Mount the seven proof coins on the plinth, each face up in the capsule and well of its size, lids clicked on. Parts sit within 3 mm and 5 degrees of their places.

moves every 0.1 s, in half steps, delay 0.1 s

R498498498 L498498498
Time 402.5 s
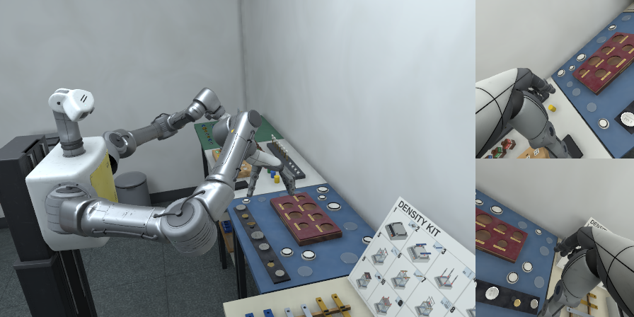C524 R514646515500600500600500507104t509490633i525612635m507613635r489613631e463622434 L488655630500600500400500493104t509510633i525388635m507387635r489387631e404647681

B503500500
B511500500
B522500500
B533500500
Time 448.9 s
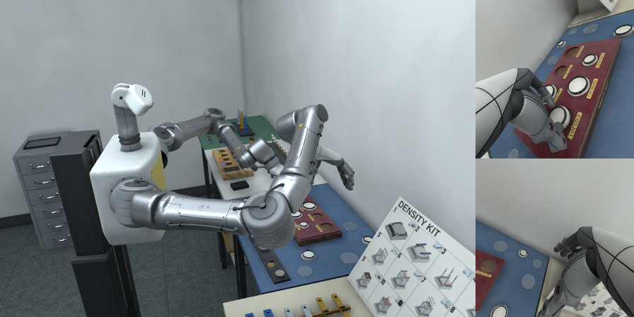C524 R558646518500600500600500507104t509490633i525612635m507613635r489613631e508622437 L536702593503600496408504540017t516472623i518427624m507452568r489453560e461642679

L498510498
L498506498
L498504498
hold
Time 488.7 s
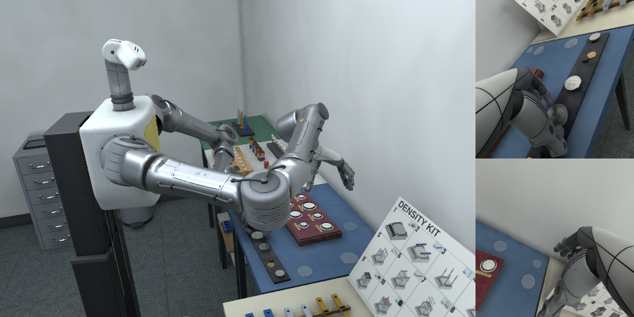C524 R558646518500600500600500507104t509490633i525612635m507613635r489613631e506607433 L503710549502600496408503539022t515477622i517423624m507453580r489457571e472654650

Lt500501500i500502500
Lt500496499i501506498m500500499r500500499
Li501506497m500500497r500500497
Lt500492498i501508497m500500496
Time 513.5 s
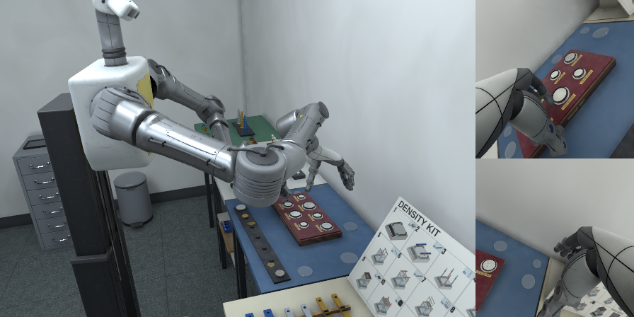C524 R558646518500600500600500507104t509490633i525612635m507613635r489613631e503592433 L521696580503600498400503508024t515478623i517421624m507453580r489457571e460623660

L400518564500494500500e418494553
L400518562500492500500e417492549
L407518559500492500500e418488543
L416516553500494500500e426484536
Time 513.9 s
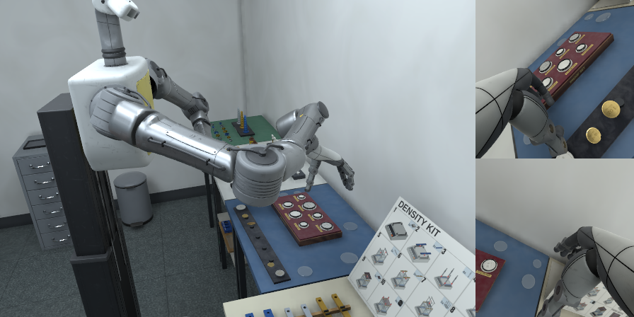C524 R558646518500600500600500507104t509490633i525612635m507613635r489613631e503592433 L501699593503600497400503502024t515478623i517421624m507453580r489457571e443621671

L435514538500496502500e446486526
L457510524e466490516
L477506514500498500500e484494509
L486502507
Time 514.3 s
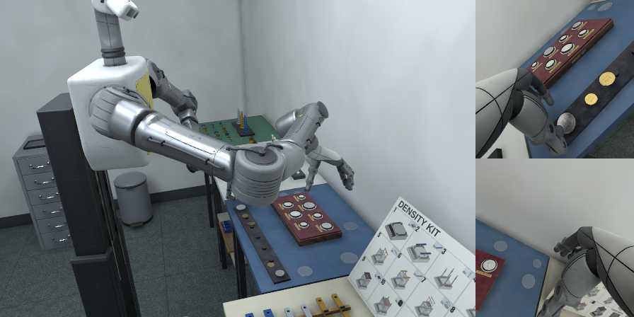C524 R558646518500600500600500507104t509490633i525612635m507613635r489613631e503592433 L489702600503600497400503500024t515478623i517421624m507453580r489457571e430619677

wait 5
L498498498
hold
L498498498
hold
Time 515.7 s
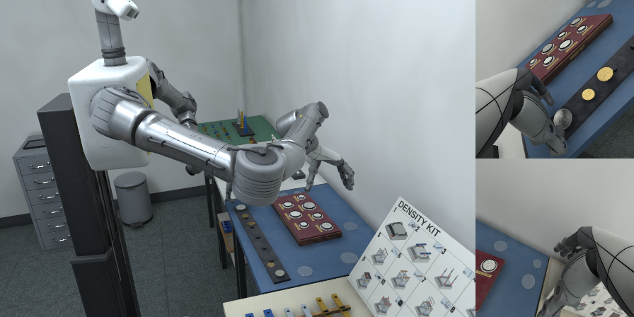C524 R558646518500600500600500507104t509490633i525612635m507613635r489613631e503592433 L488705600503600497400503499024t515478623i517421624m507453580r489457571e429621676

L498518498
L498514500
L498508500
L498504498
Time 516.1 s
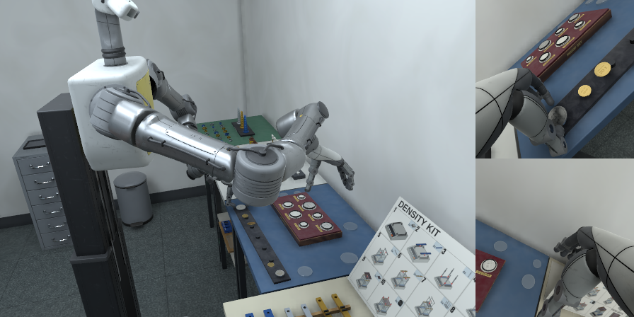C524 R558646518500600500600500507104t509490633i525612635m507613635r489613631e503592433 L489709600503600497400503499024t515478623i517421624m507453580r489457571e428623675

hold
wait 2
Lt501496500i501504500
L498498502t501494500i501506500
hold
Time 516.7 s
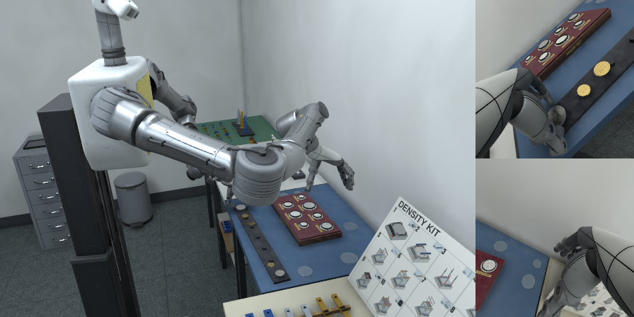C524 R558646518500600500600500507104t509490633i525612635m507613635r489613631e503592433 L489710599503600497400503499023t515477623i517422624m507453580r489457571e428624674

Lt501495500i500506500
Lt500498500i500505500
Lt501494498i501506497m500500499r500500499
Lt500493498i501507497m500500497r500500497
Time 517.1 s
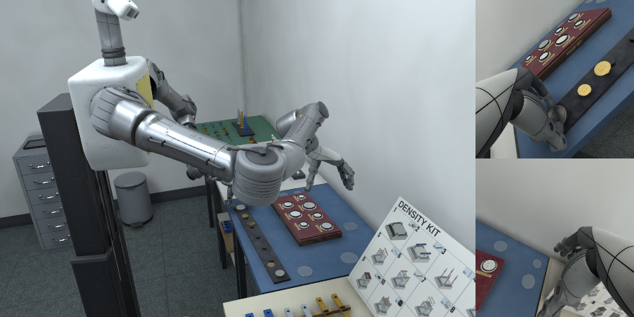C524 R558646518500600500600500507104t509490633i525612635m507613635r489613631e503592433 L489710600503600497400503499017t516473623i517427625m507453580r489457571e428624674

Lt501490497i502509496m500500496
Lt501490498r500500497
Lt501489497i502511496m500500497r500499497
Lt501488497m500500497
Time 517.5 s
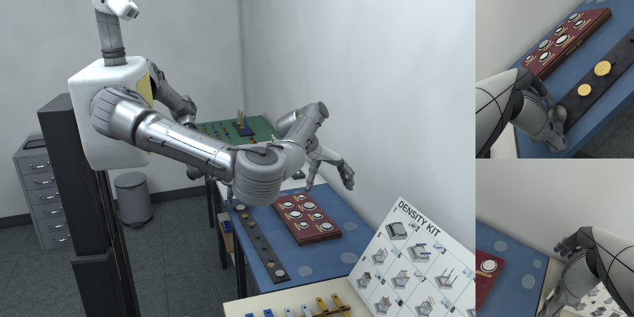C524 R558646518500600500600500507104t509490633i525612635m507613635r489613631e503592433 L489710600503600497400503499017t516473623i518426624m507453576r489457568e428624674

Lt501487497i501512496m500500497r500499498
Lt501487496i502513495m500499497r500499498
L498496500t501486496i502514495r500499498
Lt501485495m500499498r500499498
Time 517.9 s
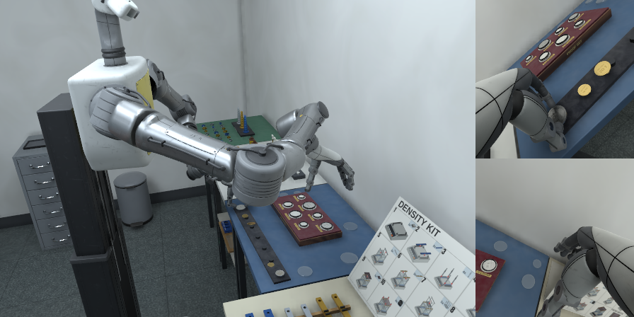C524 R558646518500600500600500507104t509490633i525612635m507613635r489613631e503592433 L489710600503600497400503499016t516472623i517426624m507453573r489455565e428624674

L498494500t502484495i503516494
L498494498t501484495m500500498r500500498
L498490498t501483495i503517493
L498488500t502482494i503518492
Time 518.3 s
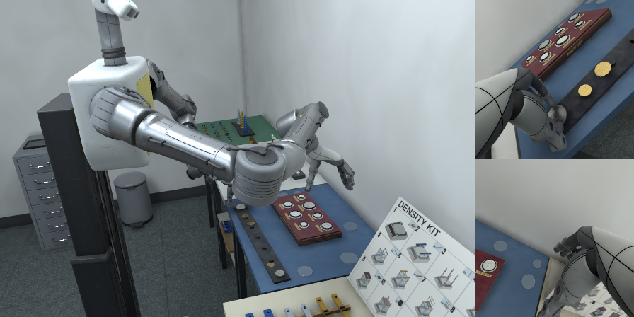C524 R558646518500600500600500507104t509490633i525612635m507613635r489613631e503592433 L489709600503600497400503499017t516472623i518426624m507452571r489454563e428623675

L498482500t502481494i503519492m500500499r500499499
L500478498t502481494e511486506
L505472497t502481494m500499499
L511464494t502481494m500499499r500500499
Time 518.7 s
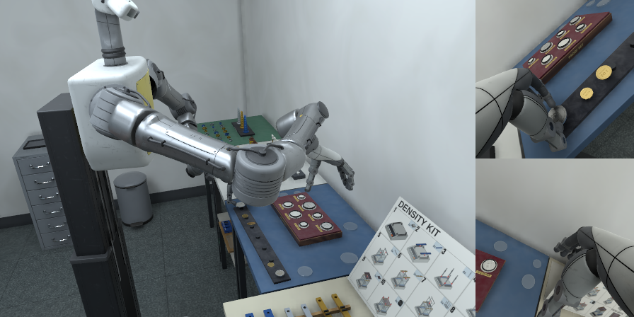C524 R558646518500600500600500507104t509490633i525612635m507613635r489613631e503592433 L489706600503600497400503499017t516472623i518426624m507452569r489454561e429622676

L527460485t501481494
L550462475t501481494m500500499
L570470465502500502500t501481494e572502476
L586478458t501481494e585506464
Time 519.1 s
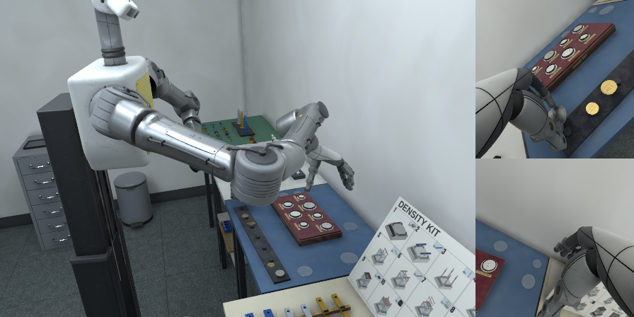C524 R558646518500600500600500507104t509490633i525612635m507613635r489613631e503592433 L495699597503600497400503499017t516472623i518426624m507451568r489454560e434620675

L594486455504500501500t501481494e586510456
L597494454t501481494e581514449
L595500453502500500500t501481494e578512444
L594504455502500500500t501481494e575510441
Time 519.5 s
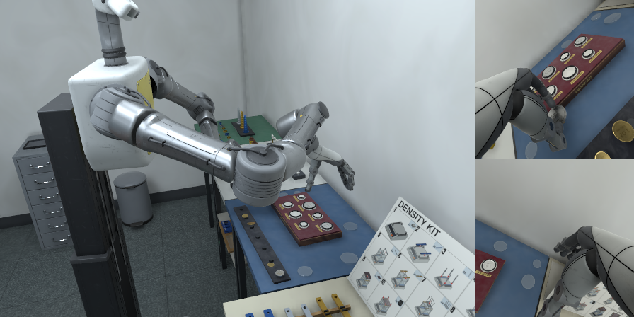C524 R558647518500600500600500507104t509490633i525612635m507613635r489613631e503592433 L514696589502600499400502499017t516472623i518426624m507451568r489454560e451622667

L590506457t501481494e569508440
L581508461t501481494e560508445
L563506470502500500500t501481494
L543504480t501481494
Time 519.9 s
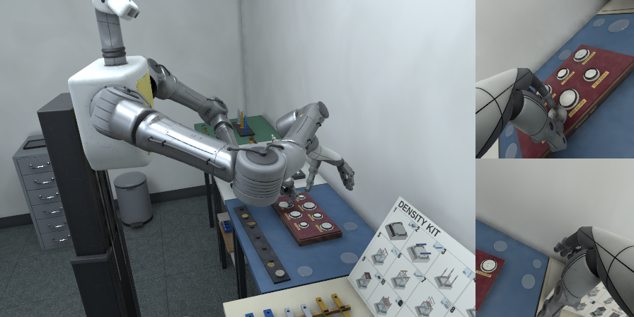C524 R558646518500600500600500507104t509490633i525612635m507613635r489613631e503592433 L532698580501600500400501499017t516472623i518426624m507451568r489454560e465623655

L525502489t501481494i503519491
L511500494t501481494
L505498497t502481494
Lt502481494
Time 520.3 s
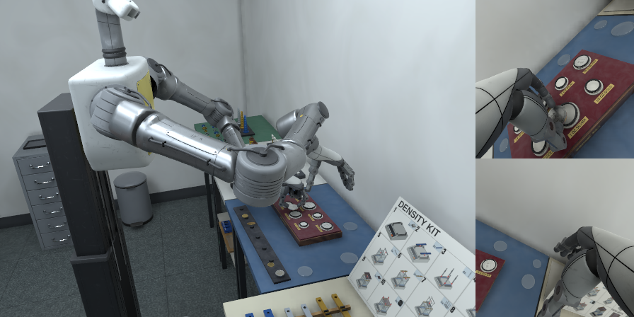C524 R558646518500600500600500507104t509490633i525612635m507613635r489613631e503592433 L539699577500600500400500499017t516472623i517426624m507451568r489454560e469624651

Lt502481494
Lt502481494
Lt502481494
Lt502481494
Lt502481494
Lt502481494
L498500500t502481494
L502506492t501481494
L505512485t501481494
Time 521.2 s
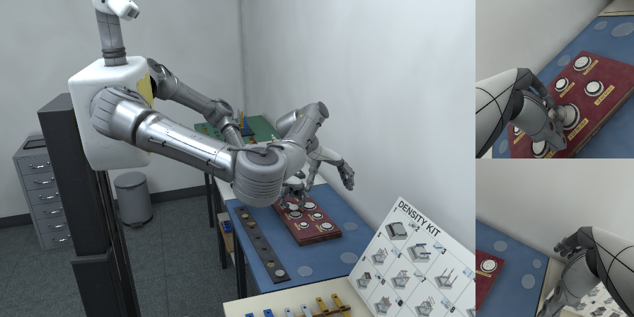C524 R558646518500600500600500507104t509490633i525612635m507613635r489613631e503592433 L540699577501600500400501499017t516472623i517426624m507451568r489454560e469624650

L505516485t501481494
L502514490t501481494
L498512498t501481494
L498508500t501481494
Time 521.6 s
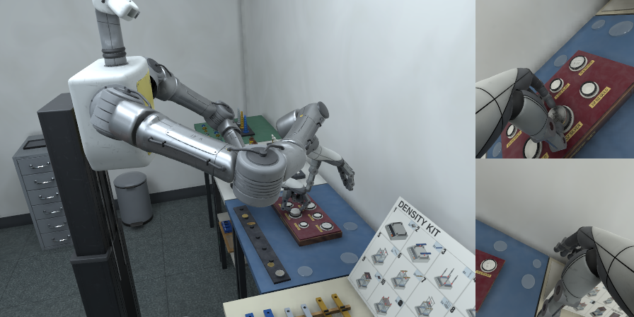C524 R558646518500600500600500507104t509490633i525612635m507613635r489613631e503592433 L541702574501600500400501499017t516472623i517426624m507451568r489454560e470626647

L498506502t501481494
Lt501481494
L498500500t501481494
Lt501481494
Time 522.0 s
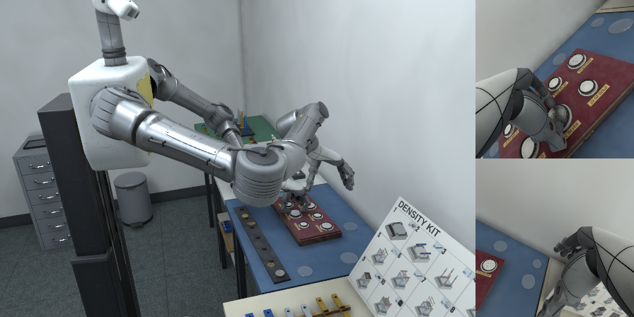C524 R558646518500600500600500507104t509490633i525612635m507613635r489613631e503592433 L541704574501600500400501499017t516472623i517426624m507451568r489454560e470627647

Lt501481494
Lt501481494
Lt501485496i503515494
Lt500495499i501505499
Lt500501500i500499500
hold
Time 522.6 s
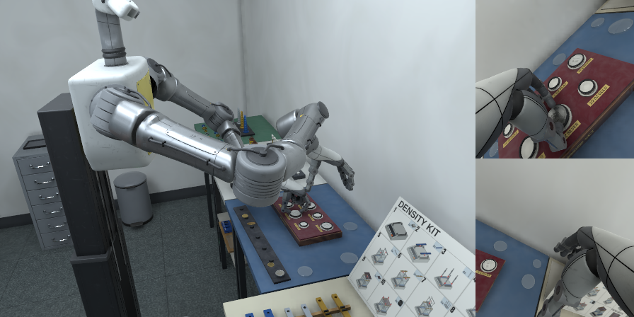C524 R558646518500600500600500507104t509490633i525612635m507613635r489613631e503592433 L541704574501600500400501499017t516472623i518426624m507451568r489454560e470627647

Lt500502500i500498500
Lt500503500i500497500m500501503r500501503
Lm500501504
Lr500501503
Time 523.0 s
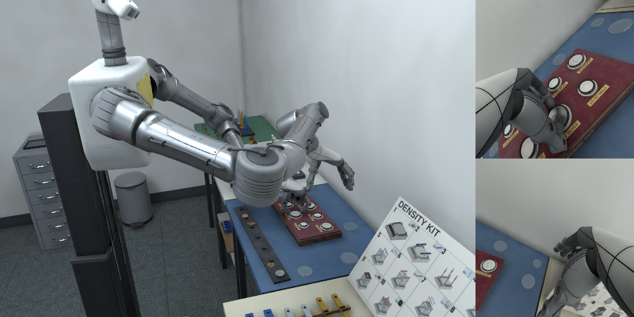C524 R558646518500600500600500507104t509490633i525612635m507613635r489613631e503592433 L541704574501600500400501499020t515475623i517424624m507452569r489454562e470627647

Lt500500499i500500499m500501505r500501504
L496498501m500501506r500501505
L494498501m500500506r500501506
L492498500i500501500m500500505
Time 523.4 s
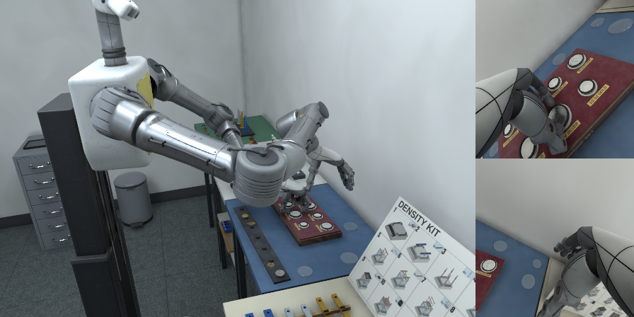C524 R558646518500600500600500507104t509490633i525612635m507613635r489613631e503592433 L541704574501600500400501499020t515475622i518424623m507453576r489456567e470627647

L492498500r500501503
L492498500
hold
L496498499t500499500
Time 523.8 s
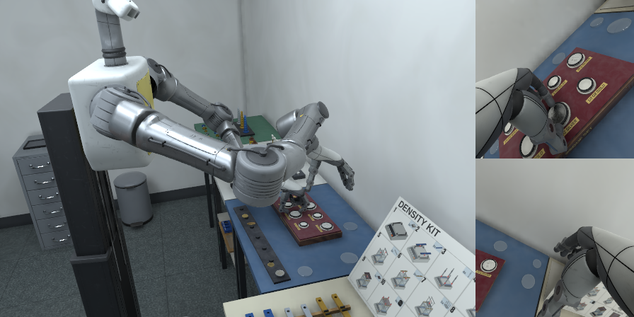C524 R558646518500600500600500507104t509490633i525612635m507613635r489613631e503592433 L539704574501600500400501499020t516475622i518425623m507453580r489457571e469628647

Lm500500501
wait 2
L498494500
L498490500
L496480501e507488505
L485472503e504484513
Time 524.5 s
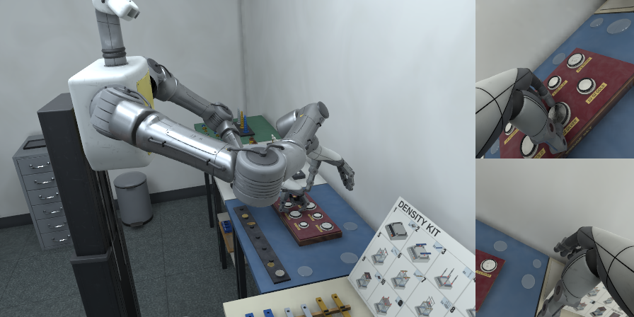C524 R558646518500600500600500507104t509490633i525612635m507613635r489613631e503592433 L539703574501600500400501499019t516474622i518425623m507453580r489457571e469628647

L453468511498500498500e484488529
L419470517e461496543
L395480524498500500500e446502548
L387492525498500500500e438506547
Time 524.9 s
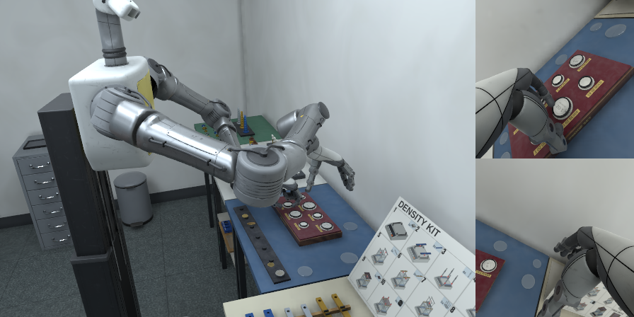C524 R558647518500600500600500507104t509490633i525612635m507613635r489613631e503592433 L531698576502600500400502499019t516474622i518425623m507453580r489457571e465625653

L385506524498500500500e433510542
L387516525498500500500e428512537
L394522522498500500500e428512533
L404522520498500500500e436512526
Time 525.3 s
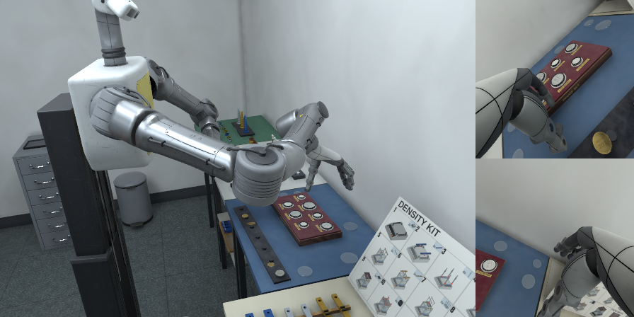C524 R558646518500600500600500507104t509490633i525612635m507613635r489613631e503592433 L509698581503600498400503499019t516474622i518425623m507453580r489457571e451627663

L428518514e451508519
L453512509e469504510
L475506505
L485502501
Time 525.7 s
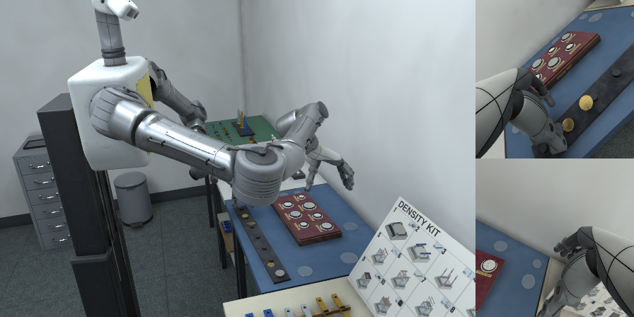C524 R558646518500600500600500507104t509490633i525612635m507613635r489613631e503592433 L494701584504600497400503499019t516474622i518425623m507453580r489457571e440629667

hold
L496500499
hold
hold
hold
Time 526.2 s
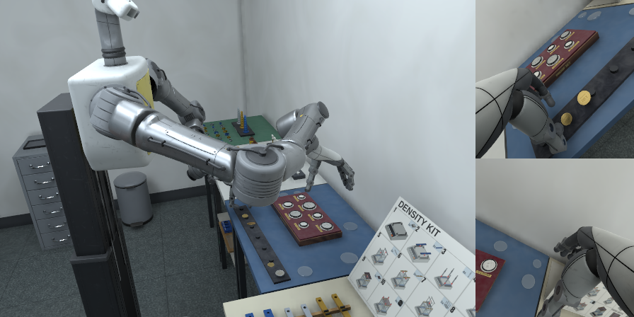C524 R558646518500600500600500507104t509490633i525612635m507613635r489613631e503592433 L492702585503600497400503499019t516474622i518425623m507453580r489457571e439629667

L499512494498500500500t500497500i500503500
L502526490m500500499
L502530492t501492499i501508498m500500497r500499498
L501526496t500498500i500502500m499500500r500500501
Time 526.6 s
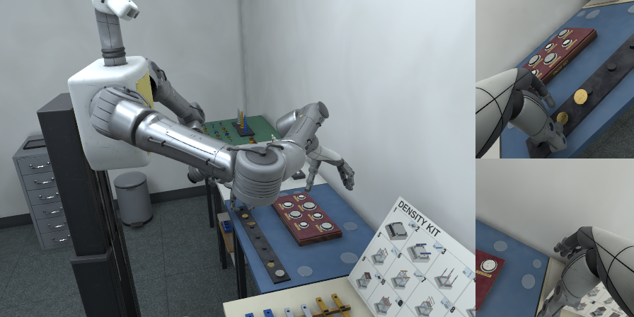C524 R558646518500600500600500507104t509490633i525612635m507613635r489613631e503592433 L492706583503600496400503499015t516472622i518427623m507453580r489457571e438631666

L498520498t500496499i500505499m499500500r499500500
L498512500t500502500i500498501m500500502r500500501
L498508500
L498504500
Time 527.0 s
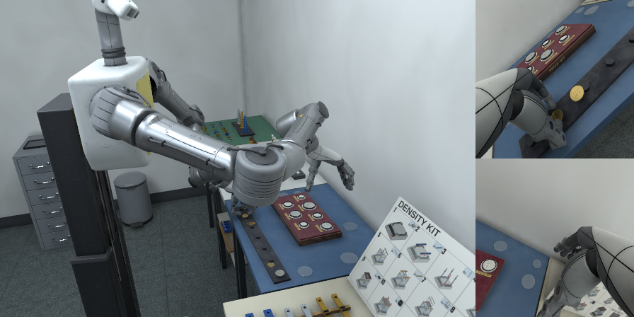C524 R558646518500600500600500507104t509490633i525612635m507613635r489613631e503592433 L493709583503600496400503499011t517469621i518430623m507453580r489457571e437633664

hold
L498500500
Le510496500
hold
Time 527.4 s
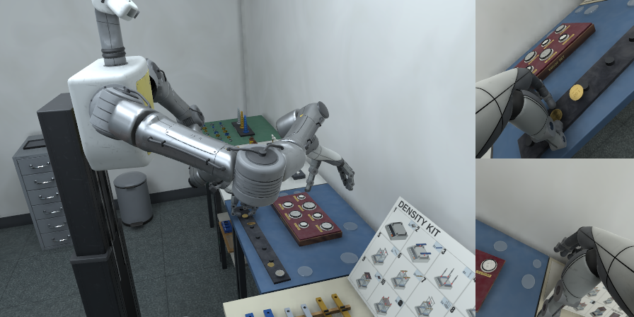C524 R558646518500600500600500507104t509490633i525612635m507613635r489613631e503592433 L492710583503600496400503499013t516470622i518429623m507453580r489456571e437633664

hold
Lt500499500i500501500
Lt500496500i500505500
hold
Lt500496500i500505500
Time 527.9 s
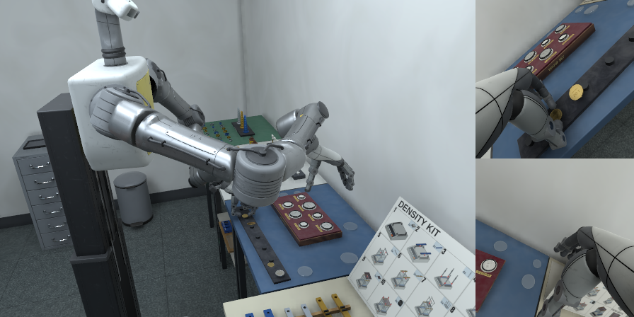C524 R558646518500600500600500507104t509490633i525612635m507613635r489613631e503592433 L492710583503600496400503499010t517468622i518431624m507453580r489456571e438633664

Lt501496501i500500499
Lt501496501i500499500
Lt500501500i500501500
Lt500498498i501506498m500500499r500500499
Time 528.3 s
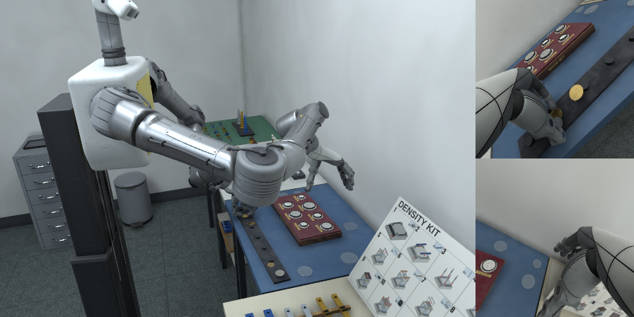C524 R558646518500600500600500507104t509490633i525612635m507613635r489613631e503592433 L493710583503600496400503499006t517464623i518431624m507453580r489456571e438633664

Lt500497498i501507498m500500497r500500497
L498498500t500495499m500500496
Lt500494499i501506498r500500497
Lt500493498i501507497m500500497r500500497
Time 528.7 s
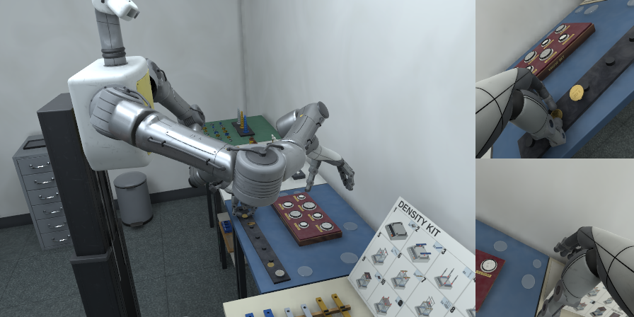C524 R558646518500600500600500507104t509490633i525612635m507613635r489613631e503592433 L493710583503600496400503499006t517466622i518433624m507453577r489456568e438633664

Lt501492497i501508497m500500497r500500497
Lt501491497i502509496m500500497r500499497
Lt501490497i502510496m500500497
Lt501489497i502511496m500500497r500499498
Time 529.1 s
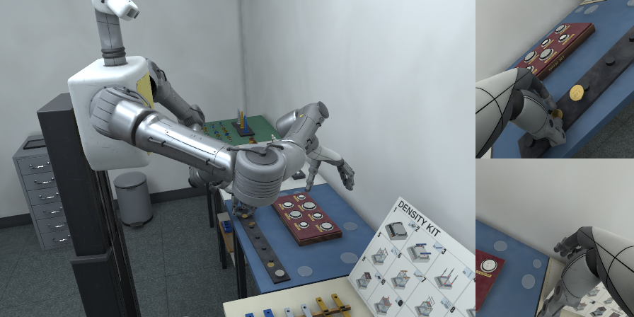C524 R558646518500600500600500507104t509490633i525612635m507613635r489613631e503592433 L492710583503600496400503499006t517465622i519433624m507453573r489456565e438633664

L498496500t501489496i501512495m500500497r500499498
Lt501488496m500499497r500499498
L498494500
L498492500t501488495i502512494m500499498r500499498
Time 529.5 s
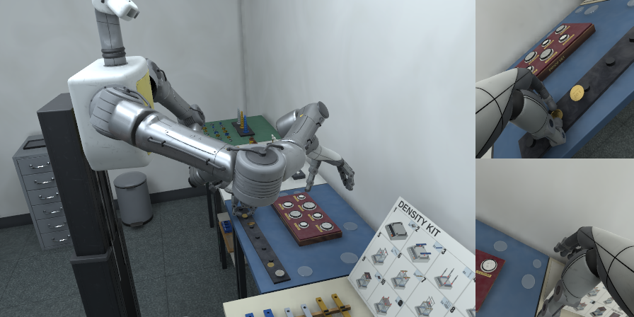C524 R558646518500600500600500507104t509490633i525612635m507613635r489613631e503592433 L492710583503600496400503499006t517465623i518433624m507453570r489454562e438633664

L498488500
L498486500
L500480500
L500476498
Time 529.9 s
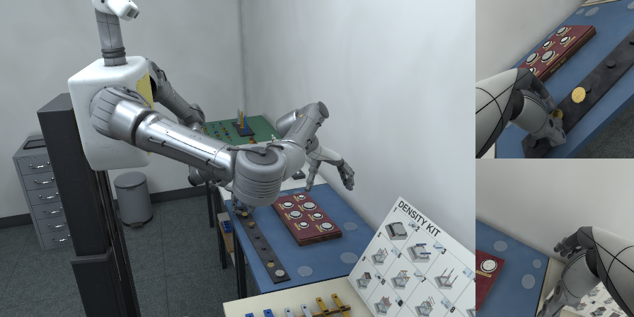C524 R558646518500600500600500507104t509490633i525612635m507613635r489613631e503592433 L492707583503600496400503499007t517465622i518433624m507452568r489454561e438632665

L507468495
L518462489502500500500
L541458480e547490487
L563462468e566492474
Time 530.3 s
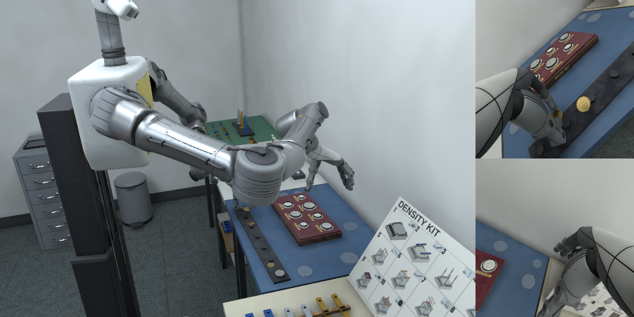C524 R558646518500600500600500507104t509490633i525612635m507613635r489613631e503592433 L495701582503600497400503499007t517465622i518433624m507452568r489454561e440630665

L581472459502500500500e577496460
L592482455e579498450
L595492452502500500500
L598496450502500500500
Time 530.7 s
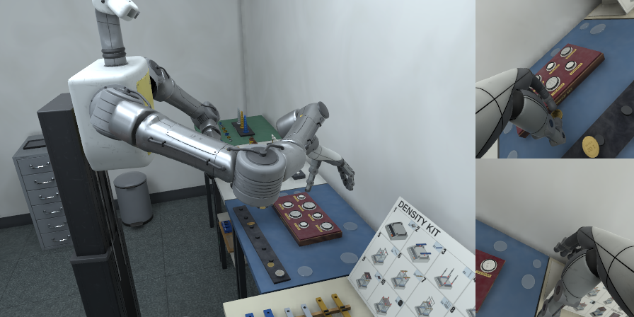C524 R558646518500600500600500507104t509490633i525612635m507613635r489613631e503592433 L513696574502600498400502499007t517465622i518433624m507452568r489454561e454629658

L595502452502500500500e570500434
L595506453502500500500e566496434
L588508458e557496436
L577508462e548496440
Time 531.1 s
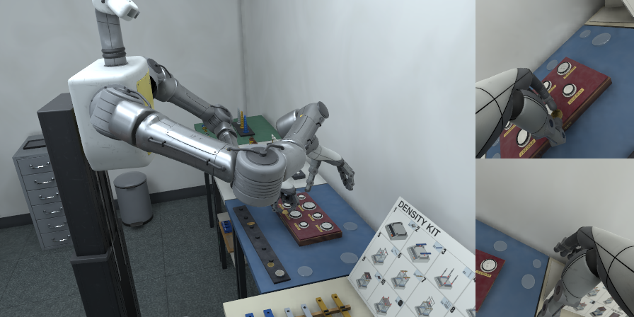C524 R558646518500600500600500507104t509490633i525612635m507613635r489613631e503592433 L533697564501600499400501499007t517465622i518433624m507452568r489454561e469629646

L554506472500500498500
L534504482t501488496
L516502491
L509500498
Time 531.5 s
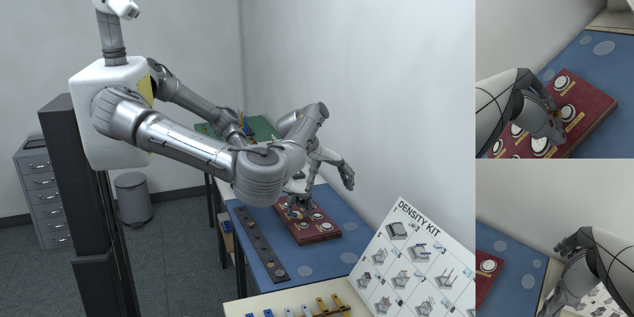C524 R558647518500600500600500507104t509490633i525612635m507613635r489613631e503592433 L544699559501600500400501499007t517465622i518433624m507452568r489454561e476629636

hold
L500498500
L498498500
hold
hold
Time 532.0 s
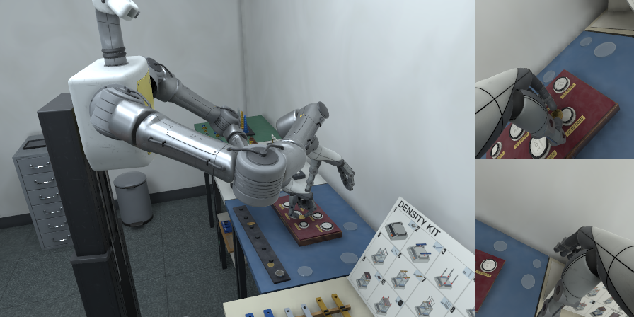C524 R558646518500600500600500507104t509490633i525612635m507613635r489613631e503592433 L545699558501600500400501499007t517465622i518433624m507452568r489454561e477629635

hold
hold
L497498504
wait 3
L504506493
